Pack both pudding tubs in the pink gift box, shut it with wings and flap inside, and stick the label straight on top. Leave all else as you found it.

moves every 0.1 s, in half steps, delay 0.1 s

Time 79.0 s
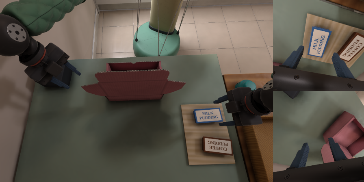C571 R442613306529595492557490581050e452596431 L576632279481598499506500400072e664577381

R502490484492462494500
R501488482492462496500
R500490484492462496500
R502488486490462494500
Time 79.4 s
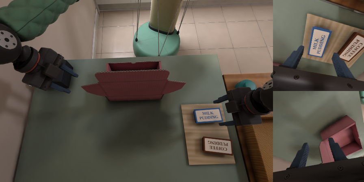C571 R443612301535594495532493595050e448589427 L575633279481598499507500400072e664577381

R502488486490462494500
R500488486492464494500 L500494504
R500488486492464494500
R502492492494478496500
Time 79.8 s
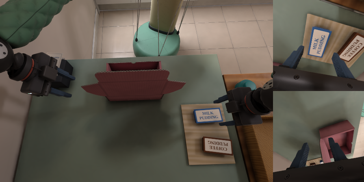C571 R443610298540592500504498600050e446582422 L575633279481598499507500400072e664577381

R500496500498492500500
hold
hold
hold
R500496504
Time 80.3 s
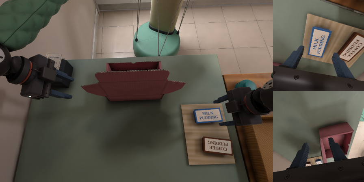C571 R444610297540591502497500600050e445579420 L575632279481598499507500400072e664577381

R500494504 L500496504
R500492506 L500494504
L500492504
R500496506
hold
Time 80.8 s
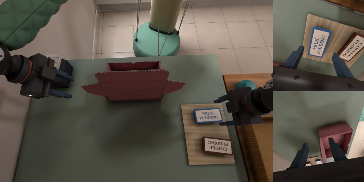C571 R444609297540591502497500600050e445579421 L576632279481598499507500400072e664577381

hold
L490542504
L482584503500500500497
L482586505
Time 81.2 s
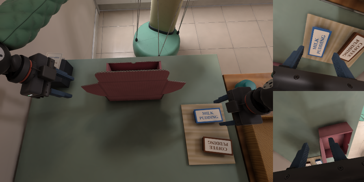C571 R444609297540591501497500600050e445579421 L575635279481598498507500400072e663578381

L488552502
L494528502498500500497
L496516504498500500497
L498504504500500500497
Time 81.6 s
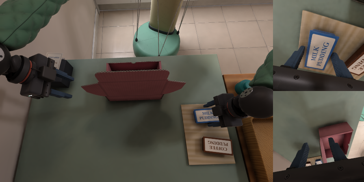C571 R444609297540591502497499600050e445579421 L572649279481598499507500400068e659584382

L498498502500500500496
hold
L500496502500500500497
hold
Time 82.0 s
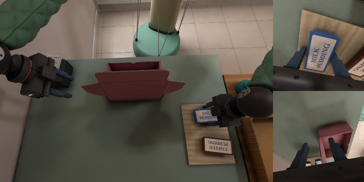C571 R444609297540591501497500600050e445579421 L572650279481598499506500400062e658584383

L500496504500500500497
hold
L500496504500500500497
hold
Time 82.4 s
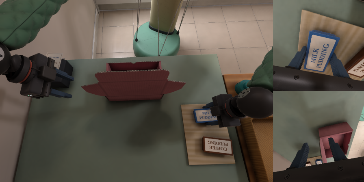C571 R444609297540591502497500600050e445579421 L572650279481598499506500400057e658584383

L500492502498500500497
L498478502498500500497
L496460506500498500497
L487442520498494500497
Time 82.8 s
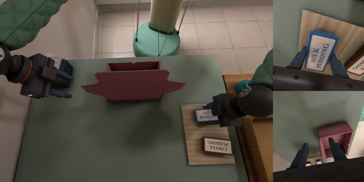C571 R444609297540591502497499600050e445579421 L572648279481598498507500400055e659584383

L475432539496486500497
L460442563492478502497
L447462582490470504500
L439476592490468504497
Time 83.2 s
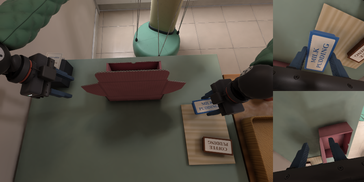C571 R444609297540591502497500600050e445579421 L566637289481598492519496402054e664582385

L439476592490466504500
L437476592490466504500
L437476592490466504497
L437478582492466504500
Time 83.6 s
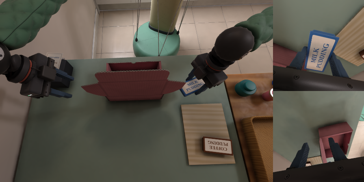C571 R444609297540591502497500600050e445579421 L554633305481596481540490409054e666588392

L434480574492466504500
L432482558494464504500
L431486544496464504500
L427488528498464504500
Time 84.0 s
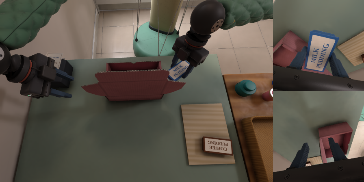C571 R444609297540591502497500600050e445579421 L541629320485594471562486423054e659597395

L422490514498464506500
L422492500500464506500
L420494492500464506500
L418492487502462506500
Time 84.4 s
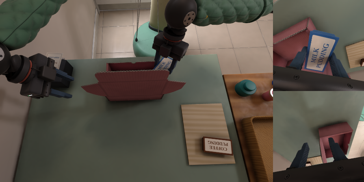C571 R444609297540591502497500600050e445579420 L525628323490594467580488442054e642606395

L418494489502462506500
L416492487500462508500
L418494487500462508500
L418494487500462508500
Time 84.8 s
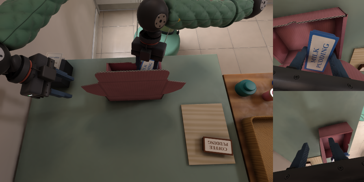C571 R444609297540591502497500600050e445579421 L506627319495594465595494470054e619611394

L420494488502464506500
L416494487502462506500e386494493
L424492490500464506500e396490493
L452494495500478504500
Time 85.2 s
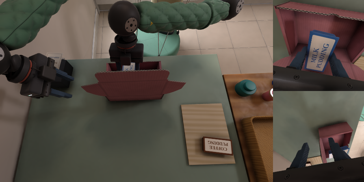C571 R444609297540591502497500600050e445579421 L491627316500594466600498493054e597613394

L484496500
hold
hold
hold
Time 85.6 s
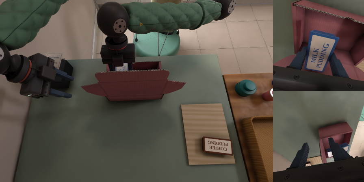C571 R443609297540591501497500600050e445579421 L485627316502594466600499503054e589612394

L500496502
L500522502504500500500
L500568502514500500500
L500596504520500501500
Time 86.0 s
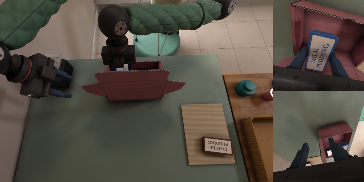C571 R443609297540591501497500600050e445579421 L485630316501595469600500503054e589613394

L502594504518500501500
L502572504512500500500
L502546504506500500500
L500518502502500502518
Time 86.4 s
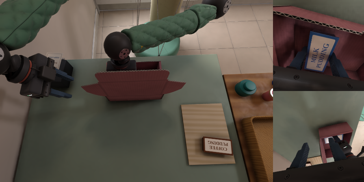C571 R443609297540591502497500600050e445579421 L485649316501598480600499503054e587616398

L500506502
L500498502
Le490490488
hold
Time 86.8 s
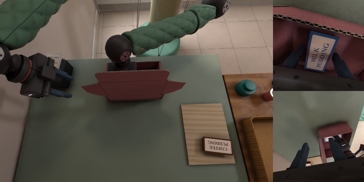C571 R444609297540591501497500600050e445579421 L485651316500598481600500503072e587616399

hold
L500480502
L500448502498500500500
L506422502494502500500
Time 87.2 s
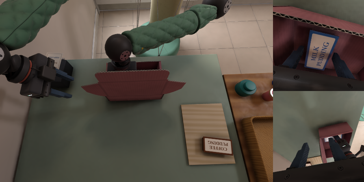C571 R444609297540591502497500600050e445579421 L485649316500598481600500503072e588616398

L518414503490506498500
L538424503488512498500
L560442502490520498500
L580466500492528496500e583488481
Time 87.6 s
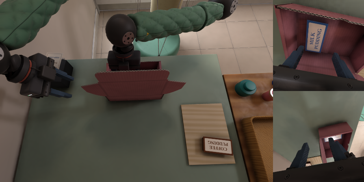C571 R443609297541591501497500600050e445579421 L490632316500596473600499497072e592614395

L598484497494534496500e603486485
L608494497496536496500e612484491
L612500499496538494500
L610500499496538494500
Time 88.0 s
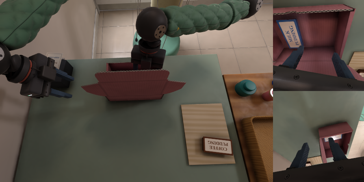C571 R444609297540591502497500600050e445579421 L511630315496595470596496472072e615612394

L612500497496540494500
L604500495496540496500
L602500487498540494500
L593500475500540494500
